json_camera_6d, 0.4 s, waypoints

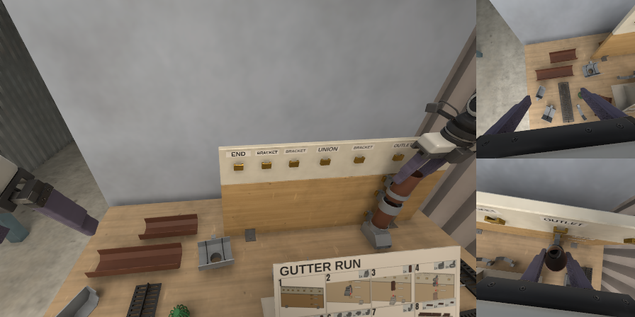R 510 60 580, -3 66 75, 99 -6 9, 48. L -313 115 310, -4 60 80, 99 -6 9, 128. Base. Camera 658, 0 -84 -54
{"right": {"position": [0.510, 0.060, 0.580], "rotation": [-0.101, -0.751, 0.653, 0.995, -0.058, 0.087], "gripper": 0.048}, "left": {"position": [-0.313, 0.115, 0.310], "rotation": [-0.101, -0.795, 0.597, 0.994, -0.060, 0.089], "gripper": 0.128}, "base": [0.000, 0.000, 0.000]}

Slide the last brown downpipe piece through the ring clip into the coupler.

{"right": {"position": [0.510, 0.072, 0.588], "rotation": [-0.101, -0.740, 0.665, 0.995, -0.057, 0.088], "gripper": 0.043}, "left": {"position": [-0.313, 0.116, 0.309], "rotation": [-0.102, -0.796, 0.597, 0.994, -0.060, 0.089], "gripper": 0.128}, "base": [0.000, 0.000, 0.000]}
